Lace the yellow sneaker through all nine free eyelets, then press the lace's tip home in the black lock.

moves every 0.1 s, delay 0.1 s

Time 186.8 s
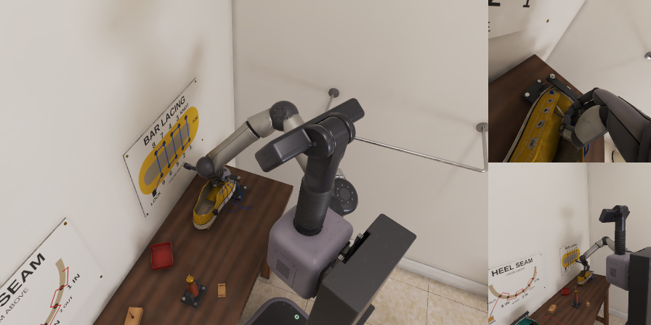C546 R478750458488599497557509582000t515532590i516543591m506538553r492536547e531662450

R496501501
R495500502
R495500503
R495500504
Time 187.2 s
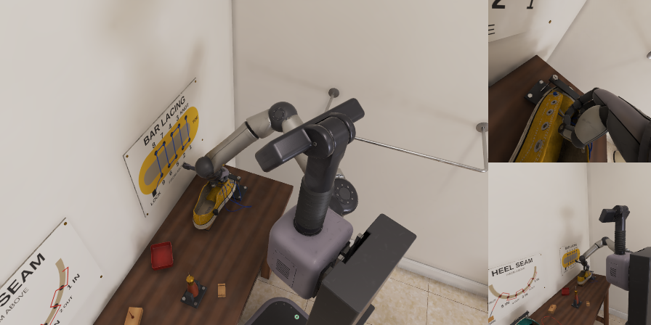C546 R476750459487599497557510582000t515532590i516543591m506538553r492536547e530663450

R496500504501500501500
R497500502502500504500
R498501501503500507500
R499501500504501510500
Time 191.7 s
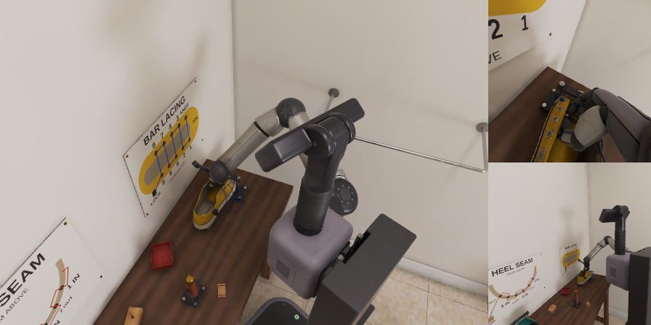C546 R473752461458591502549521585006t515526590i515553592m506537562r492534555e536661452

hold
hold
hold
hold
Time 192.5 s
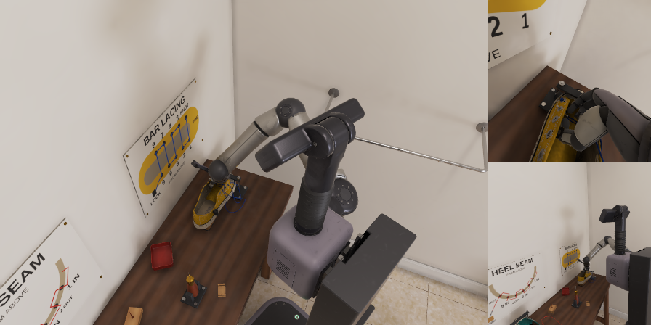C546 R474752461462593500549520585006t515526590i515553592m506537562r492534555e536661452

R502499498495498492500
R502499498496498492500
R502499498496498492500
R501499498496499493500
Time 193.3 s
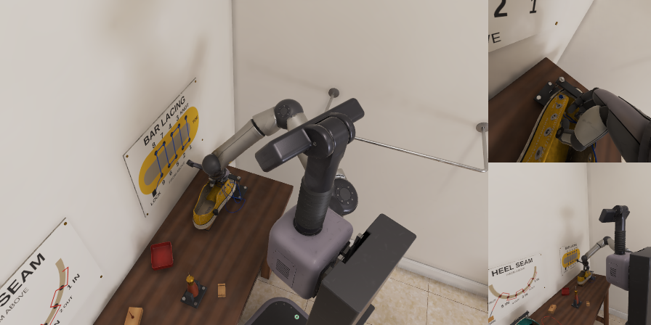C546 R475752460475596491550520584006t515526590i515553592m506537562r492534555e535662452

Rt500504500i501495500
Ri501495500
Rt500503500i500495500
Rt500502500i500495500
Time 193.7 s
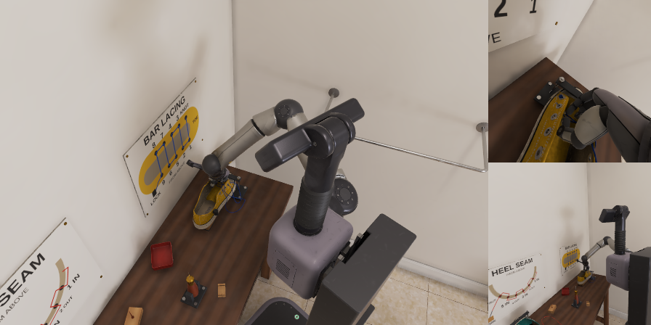C546 R475752460475596491550520584000t515529590i516547592m506537562r492534555e535662452

Rt500503500i500495500
Rt500503500i501495499
Rt500504500i501495499
Rt500504500i501496498
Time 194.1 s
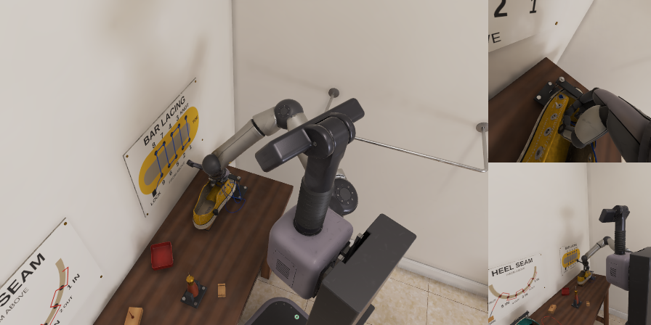C546 R475752460475596491550520584000t515532591i516542592m506537562r492534555e535662452

Rt500505500
Rt500505499i500497498
Rt500506499i500499499
Rt500506499
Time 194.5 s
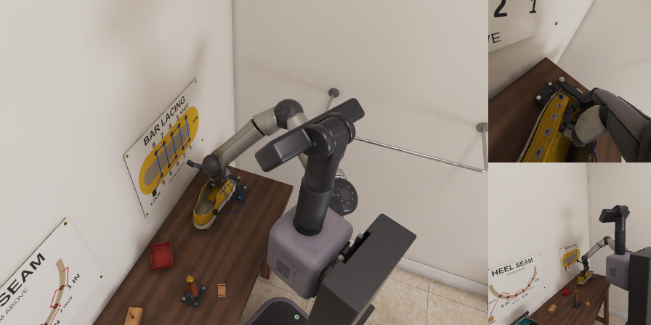C546 R475752460475596491550520584000t514534592i516543592m506537562r492534555e535662452

Ri500499499
Rt501503498i501497498
R499499500503501505500t502507495i502492495m500500499r500500499
R499499500506502510500t503512491i503487491m500500497r500500497
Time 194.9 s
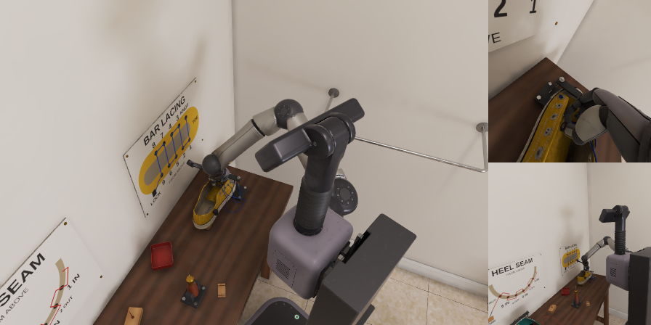C546 R475752460474596492550520584000t514536592i516544592m506537562r492534555e535661452

R498499501509503514500t503515489i503485489
R498499501510504516500t503513491i503487491m500500497
R496499501510504517500m500500497r500500498
R496499500510504517500t502511492i502488492r500500498
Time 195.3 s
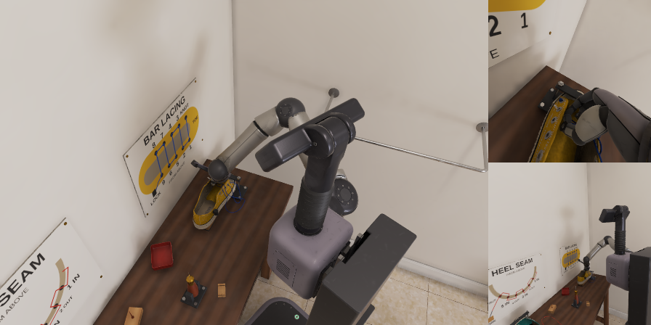C546 R473751461456590504550520584000t514536591i516543592m506537558r492534552e536660452

R497499500509503516500t502508495i502492495m500500497r500500498
R497499500508503514500r500500498
R498499500505502510500m500500498r500500498
Rm500500498r500500498
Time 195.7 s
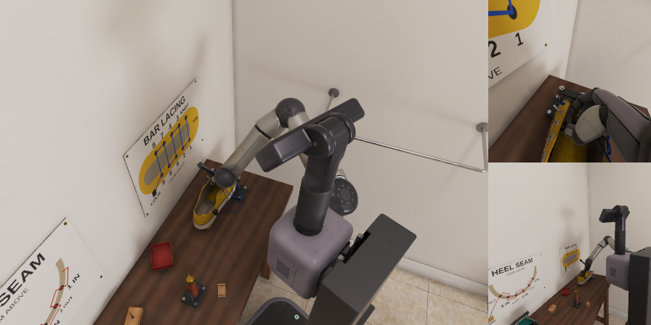C546 R472751462442580514549520585000t514536591i516543592m506537555r492534550e536661452

Rm500500498r500501498
hold
Rm500501498
Rr500501499
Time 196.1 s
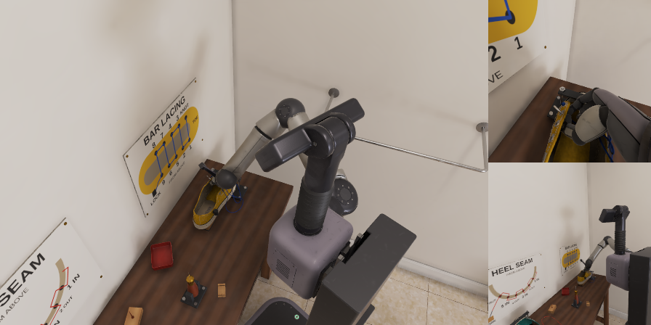C546 R472751462441579515549521585000t514536591i516543592m506537553r492535548e536661452

hold
hold
Ri502491494r500501500
Rt502509494
hold
Rt502508495i502492495
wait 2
Rt501503497i501497497m500499502r500499502
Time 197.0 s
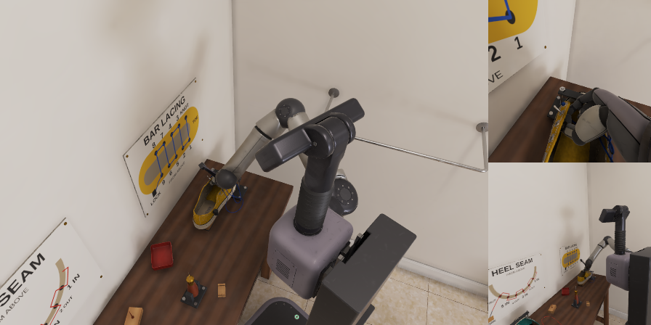C546 R472751462441579515549521585000t514536591i516543592m506538552r492536547e536661452

R500500499t501495499i500505499m499499505r500499504
Rt501490500i499511499m499499508r500498508
Rt500488501i498511500m499501506r500498506
Rt500492500r500499504
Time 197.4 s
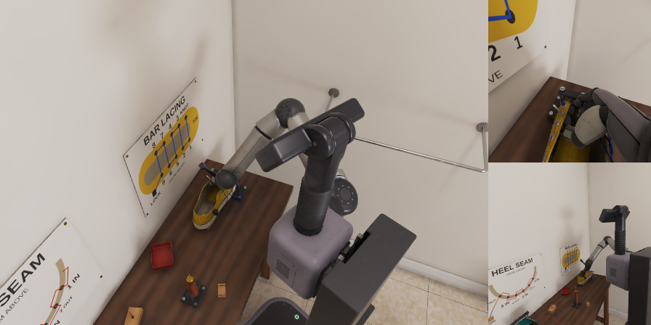C546 R472751462441579515549521585003t515528591i515552591m505537559r492534554e536661452

Rm500500502r500500502
hold
hold
Rm500500501
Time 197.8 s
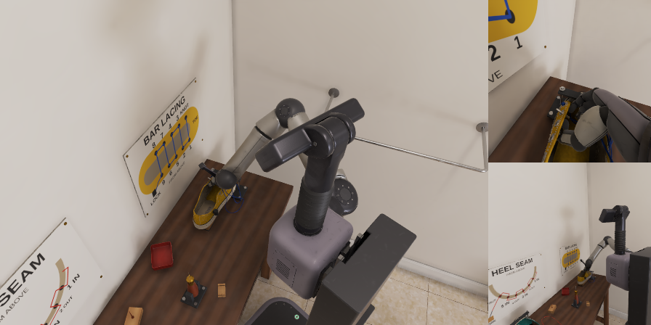C546 R472751462441579515549521585009t515524590i515555591m505537561r492534556e536661452

Rm500500501
R500499498
R500500497
hold
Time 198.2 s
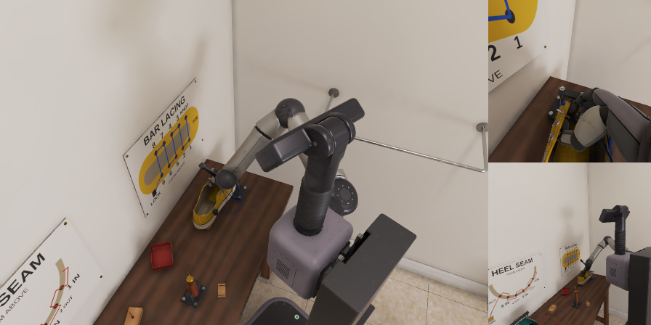C546 R472751462441579515549521585009t515524590i515555591m505537562r492534556e536661452

R501500497
hold
hold
hold
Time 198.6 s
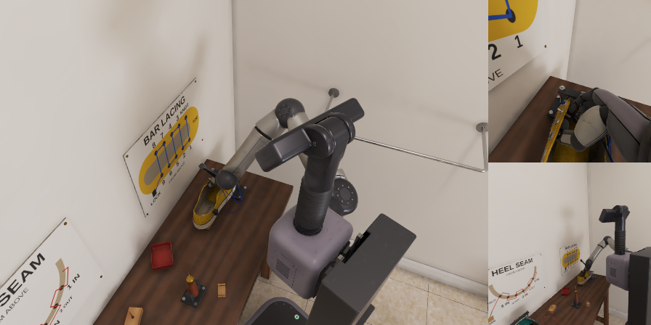C546 R472751462441579515549521585009t515524590i515555591m505537562r492534556e536661452

hold
Rr500499500
hold
R500500498501501500500
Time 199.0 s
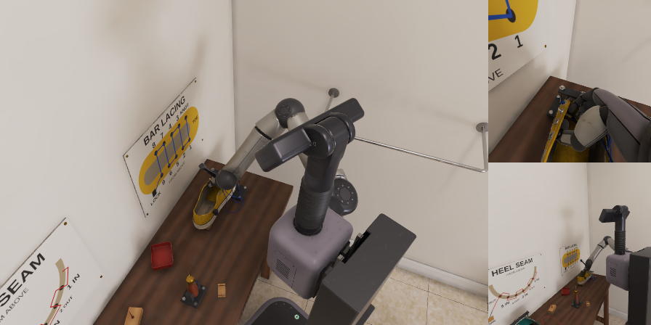C546 R472751462441580515549521585009t515524590i515555591m505537562r492533556e536661452

hold
hold
Rr500500499
hold
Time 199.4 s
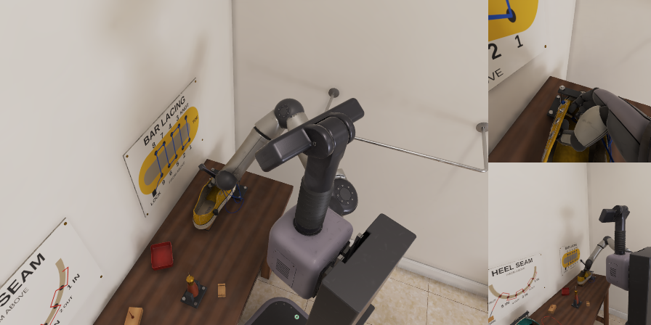C546 R472751462441580515549520585009t515524590i515555591m505537562r492533556e535661452

Rr500501499
hold
hold
hold
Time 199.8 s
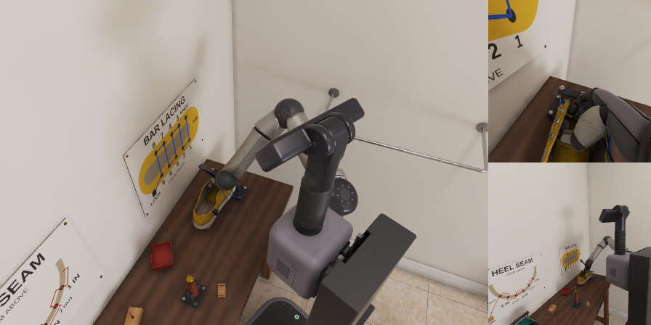C546 R472751462441580515549520585009t515524590i515555591m505537562r492534555e535661452

R502499499497499496500r500500501
R503499499495498492500t500503499i500497499r500499500
R504500500492497488500t500506498i501494498m500500497r500500498
R504500500491497485500t501509496i502492496
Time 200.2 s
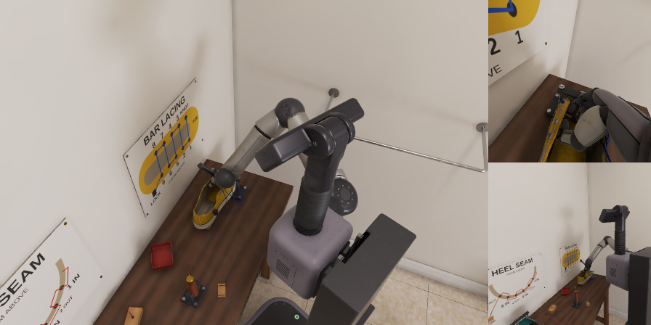C546 R473752461448585510549520585006t515526590i515553591m505537561r492534555e536660452

R504500500491496485500t500499501i500501501m500500501r500500501
R503500499491496485500m500500502r500500502
R503501499492497486500
R503501498492497487500m500500501
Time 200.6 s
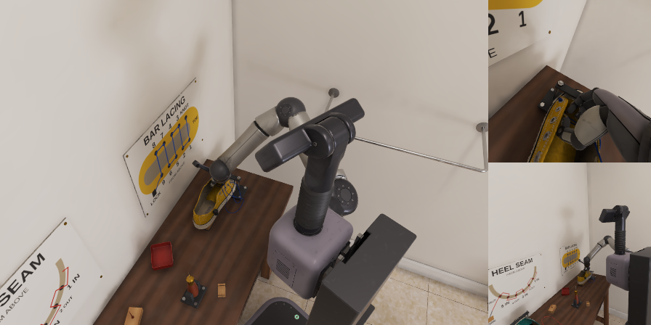C546 R475752461464593498549521585006t515526590i515553592m505537562r492534555e536660452

R503502498493497487500
R503502498493497488500
R502501499494497489500
R502501499495498491500
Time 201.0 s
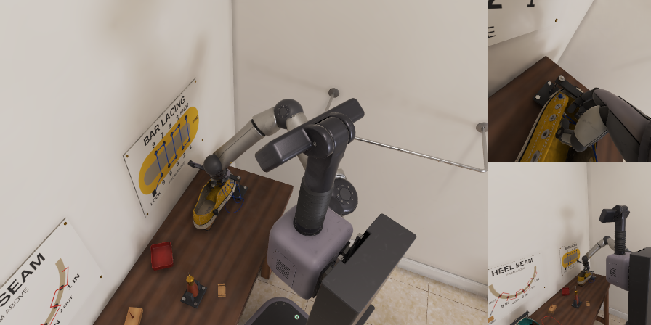C546 R476753461478597489549521585007t515525591i515553592m505537562r492534555e534662452

R502500499497498494500
hold
hold
R500499499t500505500i500496500
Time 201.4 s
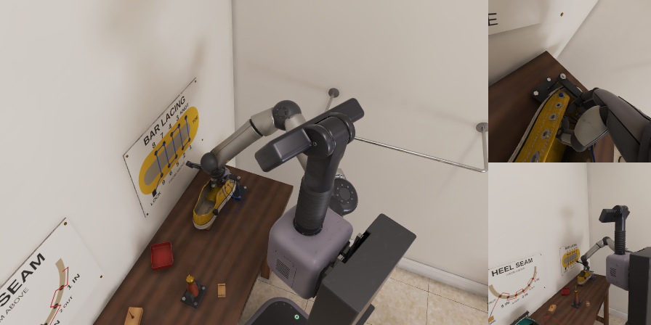C546 R476754461484598486549521585007t515525591i515553592m505537562r491534555e533662452

Rt500506500i500495500
Ri500495500
Ri501495500
Rt500502500i501495500
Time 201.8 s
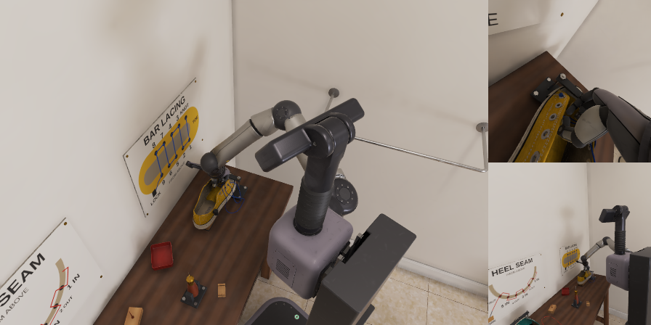C546 R476754461484598486549521585000t515531591i515548592m505537562r491534555e533662452

Rt500502500i501495500
Rt500503500i501495499
Rt500504500i500495499
Rt500504500i500495499
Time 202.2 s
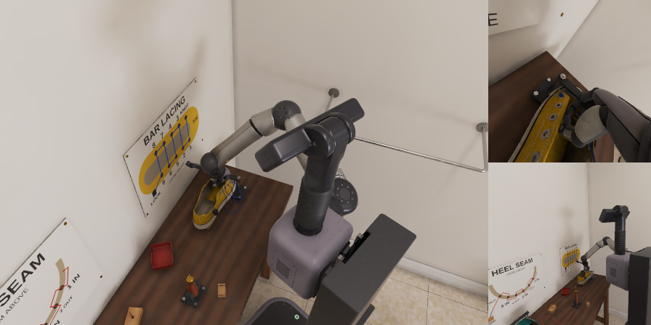C546 R476754461484598486549521585000t515533591i516543592m505537562r491534555e533662452

Rt500505499i500495498
Rt500505499i501496498
Rt500506499
Rt501506499
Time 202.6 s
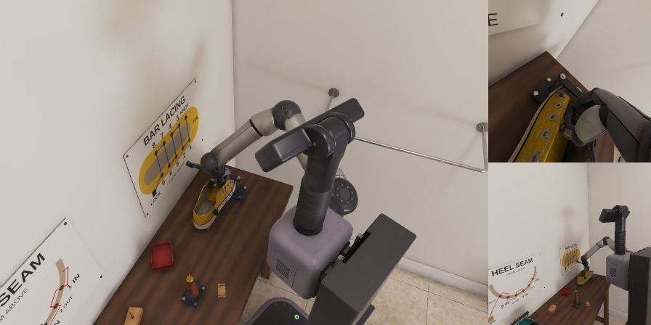C546 R476754461484598486549521585000t514535592i516543593m505537562r491534555e533662452

Rt501502498i500499498
Rt501502498
Rt501506495i501493495m500500499r500500499
Rt502512492i503488492m500500497r500500497
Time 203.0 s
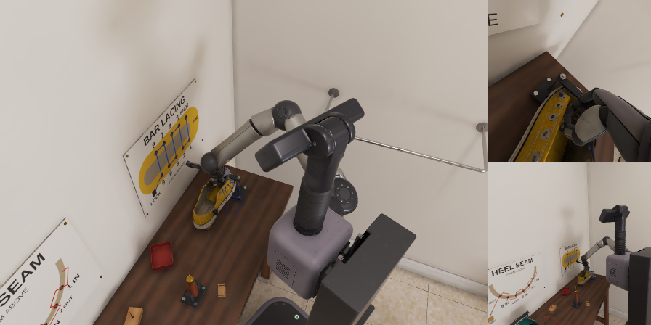C546 R476754461484598486549521585000t514535591i516543592m505537562r491534555e533662452

R499498499503502505500t503516489i504484489
R498497499506503510500t503514491i503488491m500500497
R497497499508504514500t502508495i502494495m500500497r500500498
R497497499509504516500t501503498i501498498r500500498
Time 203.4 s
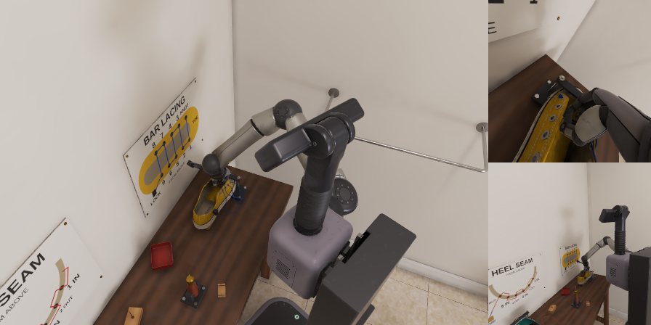C546 R476753461474596492549520585000t514535591i516543592m505537558r491534552e534661452

R496497500509504516500t501502498i501499499m500500497r500500498
R496497500510504516500t501505497i501495497r500501498
R496497499510504516500t502510493i502489493m500500499
R496497499510504517500t503515490i503485489m500500499r500501498
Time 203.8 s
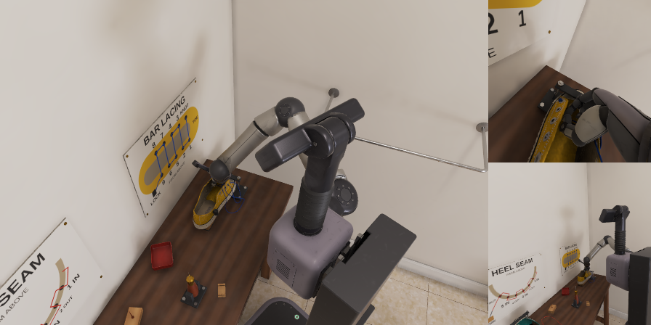C546 R474752462456590504549520585000t514535590i516543591m505537556r491535550e535659451

R496497499509503516500m500501498
R496497499507503514500t503515490r500501498
R497498499505502509500t503516491i503485490m500501498
hold
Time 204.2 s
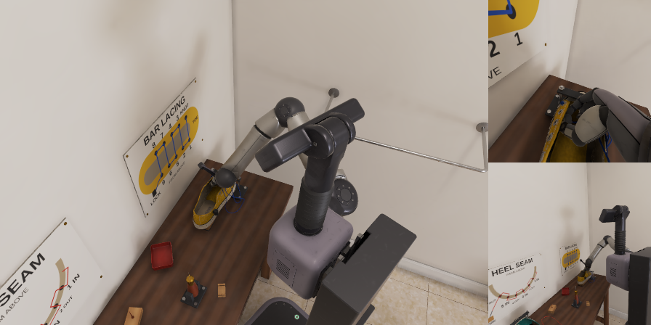C546 R472751462442580514549521585000t514535591i516543591m505538554r491536548e535659451

Rt503516490
Rt502510494i502492494m500500499r500501498
Rt501505497i501496497m500500498
Rt501502498i501499498m500500499
Rt501501498m500499502r500499502
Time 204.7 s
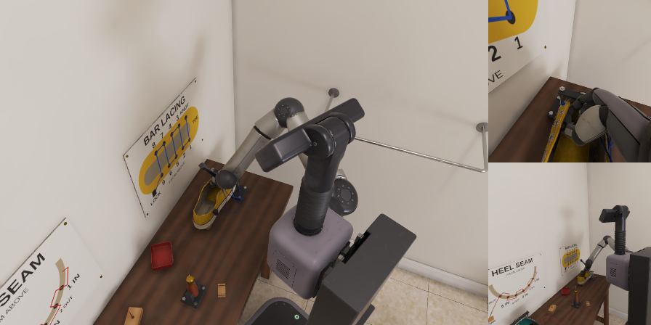C546 R472751462441579515549521585000t514535591i516543592m505538552r491537546e535660451

Rt501502498m500499504r500498504
Rm500499504
Ri500499499m500500503r500499503
hold
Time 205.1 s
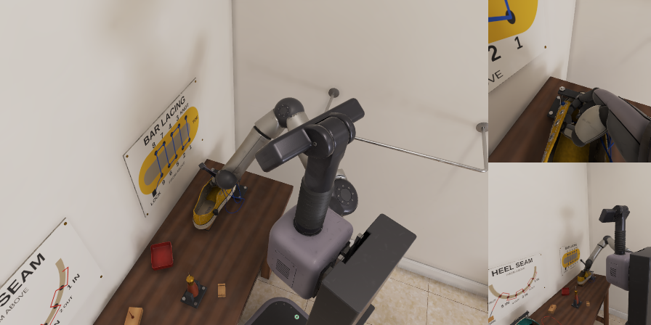C546 R472751462441579515549521585000t514535590i517544591m505537556r491535550e535660451

Rt500502499m500500501
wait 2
R501499498498499497500t500499499i500500499m500500501r500500501
R503498497495498492500t500493500i500506501m500500503r500499503
R504496497492497487500t500488501i499512501m500500505r500499504
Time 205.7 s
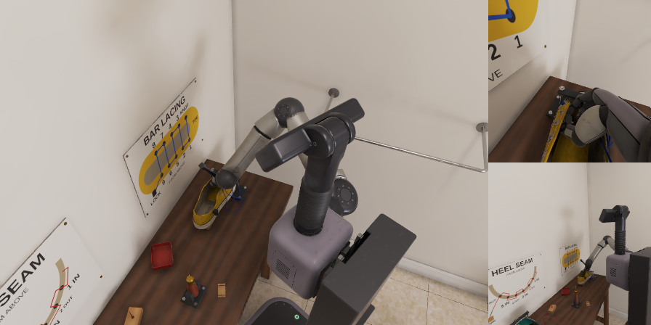C546 R472751462444582512549521585000t514533590i517545591m505537558r491534552e535659451

R505495497490496482500t500489501i498512501r500499504
R505493496490496479500t500493500i498507500m500500503
R505492495492496477500
R504489494494497476500
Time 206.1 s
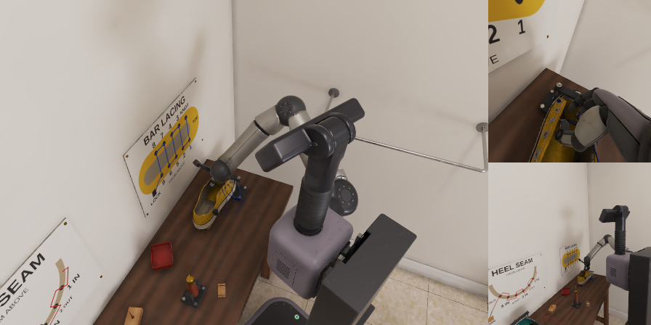C546 R475750460464593501550519585011t514523590i515556592m505537562r492533555e535657450

R504488494495498475500i500499500
R504486492494498476500t500501500
R505485492492499476500
R504486492491499480500i500499500
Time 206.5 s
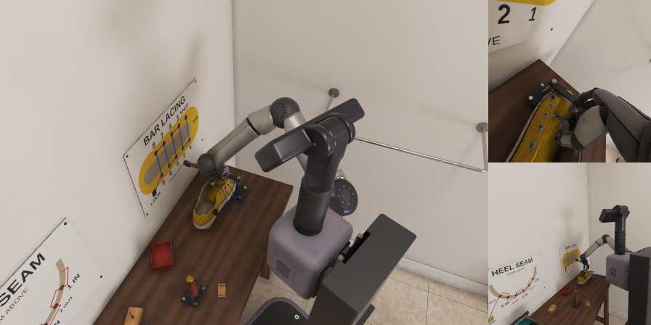C546 R477745458493599493552510585010t514523590i515555592m505537562r492533555e530657447

R503488494492499485500t501501500
R501492495495500491500
hold
R500498498499500498500
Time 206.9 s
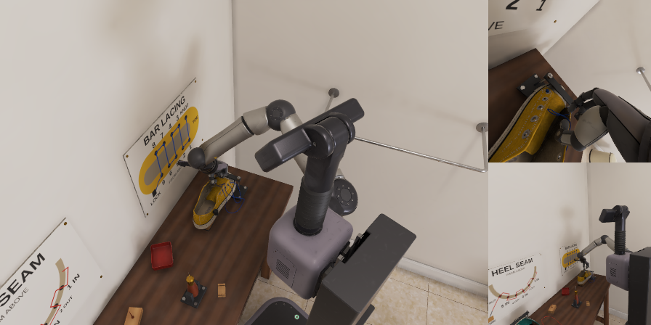C546 R478742456507599485553509584009t515524590i515555592m505537562r492533555e527658446

hold
hold
hold
hold
